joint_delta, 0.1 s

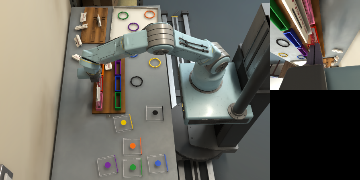R joints -28 43 -32 95 1 58 -113, 597 38 110, -2 -16 -99, 100 0 -2, 1. Torso joints 494. Base. Camera 442 833 1281, -2 -53 -85, -100 3 0

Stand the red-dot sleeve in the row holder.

R504511508506511479505499
